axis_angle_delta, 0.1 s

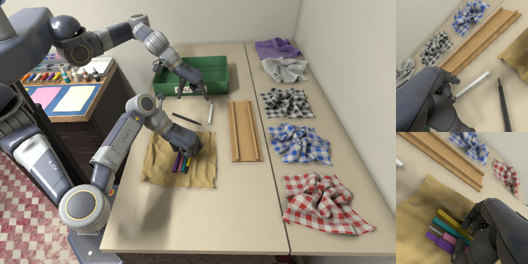R 502 -91 11, 0 0 -100, 100 -10 0, 9, tips 18 30 106, 18 64 108, 6 43 74, -10 40 66, -22 39 60. L 514 137 77, -1 0 -100, -99 14 1, 68, tips 15 9 124, 15 -104 124, 6 -44 80, -10 -40 76, -21 -38 73. Base. Camera 602 -637 641, -7 71 -70, 100 4 -7

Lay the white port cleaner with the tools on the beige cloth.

right position: 0.0 0.0 0.0; gripper: 0.9; thumb: 0.0 0.0 0.0; index: 0.0 0.0 0.0; middle: 0.0 0.0 0.0; ring: 0.0 0.0 0.0; little: 0.0 0.0 0.0
left position: 0.0 0.0 0.0; gripper: 7.1; thumb: 0.0 0.3 -0.1; index: 0.0 -0.2 -0.1; middle: 0.0 0.0 -0.5; ring: 0.0 0.0 -0.9; little: 0.0 0.0 -1.1
